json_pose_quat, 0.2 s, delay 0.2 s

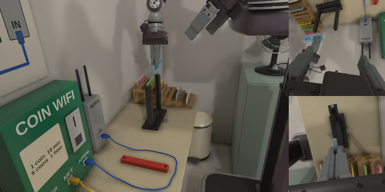R 427 113 256, -1 22 -98, 100 -1 -1, 5. L 234 314 404, 61 -29 -73, 45 89 2, 94. Camera 200 915 483, 31 -86 -41, -95 -30 -7
{"right": {"position": [0.427, 0.113, 0.256], "rotation": [0.081, -0.707, -0.699, -0.074], "gripper": 0.005}, "left": {"position": [0.234, 0.314, 0.404], "rotation": [0.358, 0.218, 0.905, -0.076], "gripper": 0.094}}

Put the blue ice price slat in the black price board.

{"right": {"position": [0.434, 0.172, 0.242], "rotation": [0.079, -0.707, -0.699, -0.076], "gripper": 0.000}}
